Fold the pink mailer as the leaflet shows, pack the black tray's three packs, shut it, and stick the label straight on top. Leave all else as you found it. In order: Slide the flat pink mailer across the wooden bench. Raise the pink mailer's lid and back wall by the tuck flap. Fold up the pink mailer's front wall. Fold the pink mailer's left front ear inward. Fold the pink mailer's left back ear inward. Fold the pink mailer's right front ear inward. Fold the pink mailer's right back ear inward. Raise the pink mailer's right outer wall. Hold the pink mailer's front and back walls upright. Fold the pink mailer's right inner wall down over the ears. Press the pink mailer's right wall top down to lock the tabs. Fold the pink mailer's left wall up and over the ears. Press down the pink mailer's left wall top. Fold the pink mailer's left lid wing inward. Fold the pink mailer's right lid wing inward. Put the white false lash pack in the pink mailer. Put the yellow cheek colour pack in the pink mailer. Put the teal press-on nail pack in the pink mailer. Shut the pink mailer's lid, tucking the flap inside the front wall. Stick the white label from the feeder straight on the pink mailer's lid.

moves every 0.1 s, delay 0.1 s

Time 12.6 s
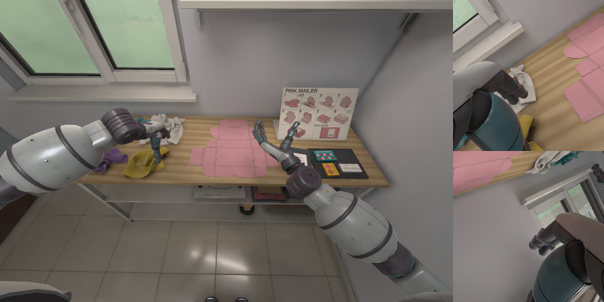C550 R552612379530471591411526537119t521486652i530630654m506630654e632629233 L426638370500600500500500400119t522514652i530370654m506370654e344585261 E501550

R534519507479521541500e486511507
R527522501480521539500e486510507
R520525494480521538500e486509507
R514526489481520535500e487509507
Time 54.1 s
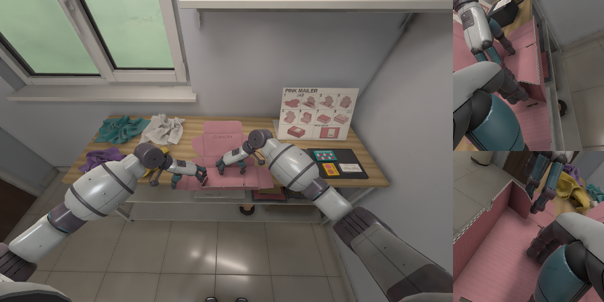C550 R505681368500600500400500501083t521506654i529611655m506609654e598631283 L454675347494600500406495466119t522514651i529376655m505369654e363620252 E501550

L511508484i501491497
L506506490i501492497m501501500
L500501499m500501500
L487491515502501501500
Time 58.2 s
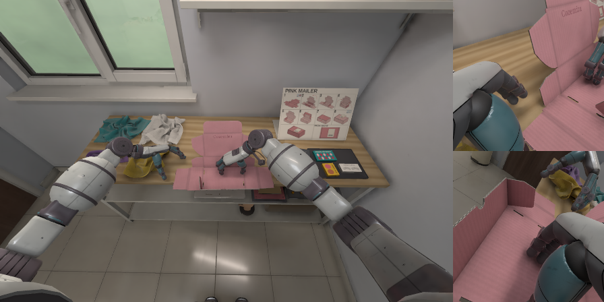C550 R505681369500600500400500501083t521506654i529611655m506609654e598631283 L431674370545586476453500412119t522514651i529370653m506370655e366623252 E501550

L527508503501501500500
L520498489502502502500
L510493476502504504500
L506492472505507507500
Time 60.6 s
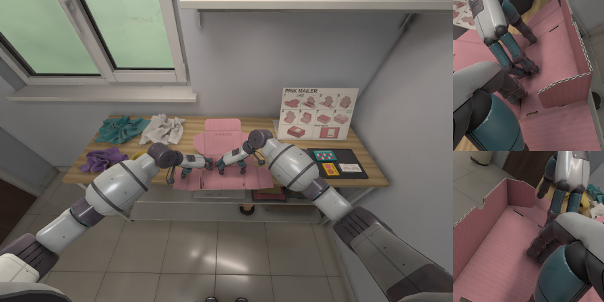C550 R505681369500600500400500501083t521506654i529611655m506609654e598631283 L460680366491598520409500459119t522514651i530370653m507370654e371624258 E501550

hold
hold
hold
hold
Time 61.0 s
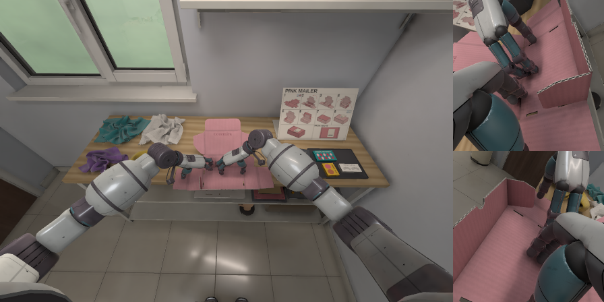C550 R505681369500600500400500501083t521506654i529611655m506609654e598631283 L460680365491598520409500459119t522514651i530370653m506369654e371624258 E501550

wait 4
Lm500498500
hold
Lm500499500
R500501502500500500500
Lm499499500
hold
hold
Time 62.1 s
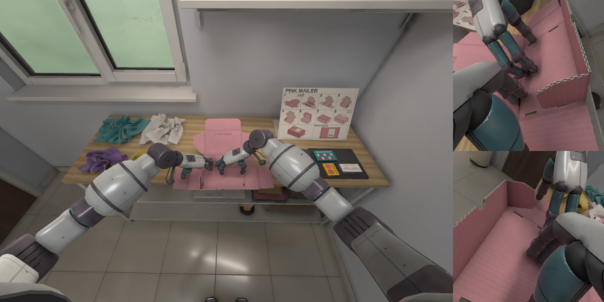C550 R505681368499600500400499501084t522506654i530611655m506610654e598631282 L460680365492598520409500459119t522514651i530370653m506369654e371624258 E501550

hold
R500502498
hold
Lm500501500
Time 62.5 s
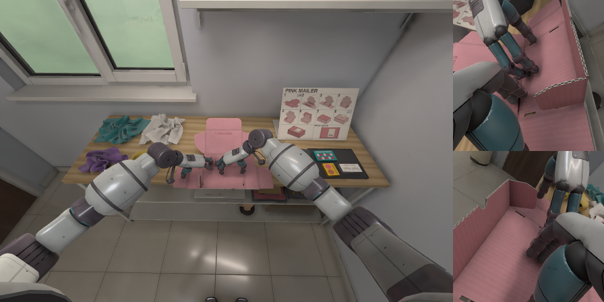C550 R505681369500600501400500501084t521506654i530610655m506611654e598631282 L460679365491598520409500459119t522514651i530370653m505369654e371624258 E501550

Ri500501500 L499501498499499500500t500492502i500502501m501503500
Rt500495500i500505500m500505500 L499496491494494498500t500488502i500505501m501506500
Rt500487500i500513500m500513501 L497490484490489495500t500486501i500508501m500509500
Rt500483499i500513500m500516500 L493488483488487493500t499488500i500509500m500510500
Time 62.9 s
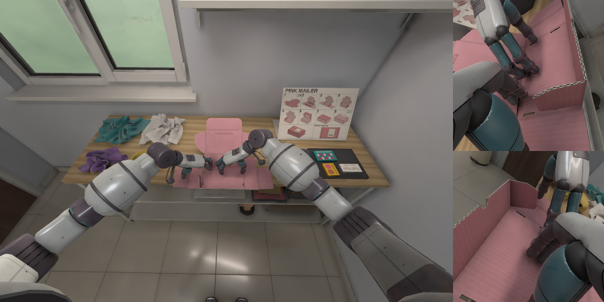C550 R505681368500600501400500501087t521504654i530612655m506611654e598631282 L460679364492598517410500456114t522507653i530373654m506372654e370624257 E501550

Rt500487498i500512498m500515499 L488490486488486492500t499489500i500510500m500511500
Ri500506498m500513499 L480491491488486492500t499494500i500510500m500511500
Ri500503499m500509499 L474492494489488493500t500493500i500510500m500511500
Rm500506500 L476486495497496499500i500510500m500510500
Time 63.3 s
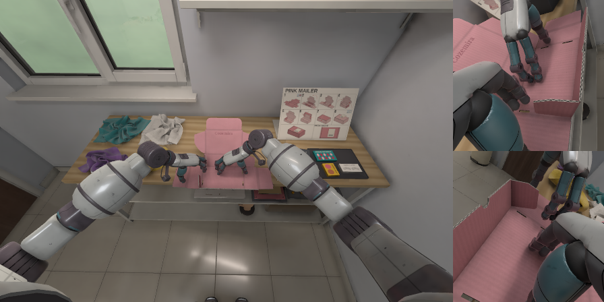C550 R505681368499600500400499501119t521488652i530625655m506629654e598631282 L455674357502600499421501439087t521493653i530386655m506386654e366622252 E501550

R500498500500500498500t500499500m500499501 L483483492505505505500t500494500i500501500m500499500
R501483498500500496500m500497501 L492482492510511510500t501500500i500501500m500501500
R504467496m500496500 L498484492511513511500t500499500i500502500m500503500
R512458490502502498500 L503485493511513510500t500497500i500504500m500504500
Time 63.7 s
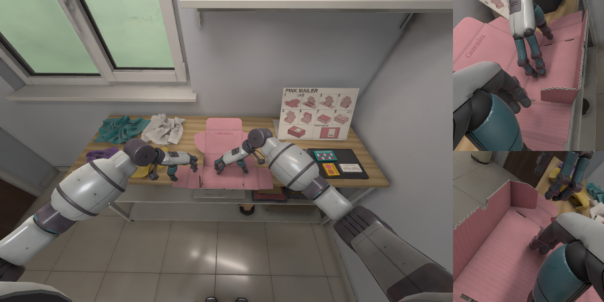C550 R506678368502600501400502501119t521486652i530629654m506633655e599630283 L447667354497600503419499442076t521488653i530392655m506391654e359616249 E501550

R523459482505505499500 L507487494509512510500t499500500i500501500m500501500
R533466473508507500500 L523490499t500499500i500501500m500501500
R540475468509508501500 L541492504499502501500t500502500
R544480465510508501500 L552497510494497497500
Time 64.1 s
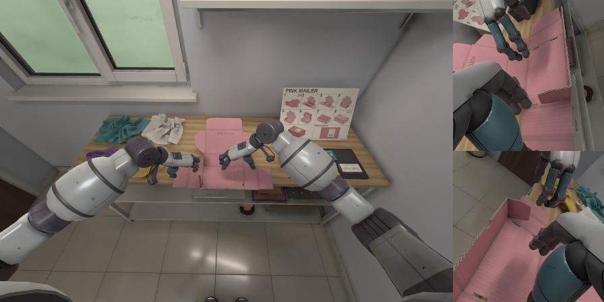C550 R514661362504600508400504507119t521486652i530629654m506630654e612626277 L451661353486598517411495454072t521487653i530395655m506395654e359615252 E501550

R544481465510509501500 L555499514491494495500t500501500
R541485461509510500500 L555503514490492494500
R538491457507511499500 L552509512491492493500
R534498453506513499500e536483437 L537526509494494495500
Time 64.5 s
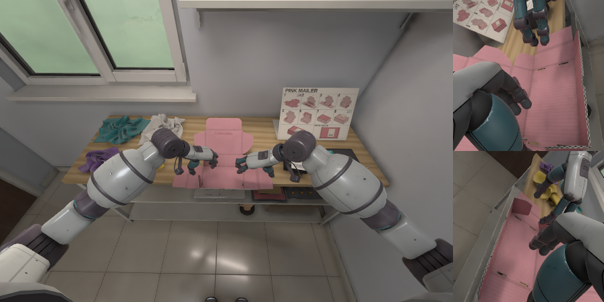C550 R532653347505597522402501521119t521486652i530629654m506630654e632621255 L473661358491600505414495449072t521488653i530396655m506395654e376625265 E501550

R531504451504514499500 L521543505497497497500
R527508450503514499500e532472442 L508549501
R524508453503514498500e536457456 L501543500
R515505469502509499500e526464476 L498535500
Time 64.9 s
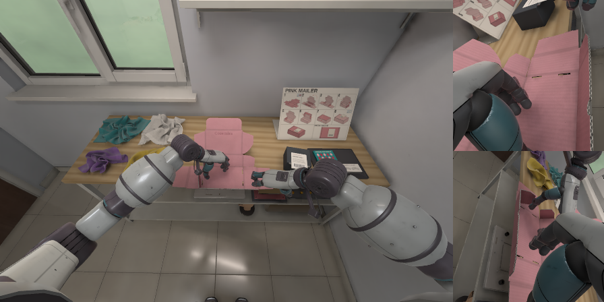C550 R546654328511596527408500540119t521486652i530629654m506630654e647612230 L484675361496600498417496444072t521488653i530396655m506395654e387632267 E501550

R506503488e510484492 L499528499500500500500
L498521499
hold
Li500496501m500497501
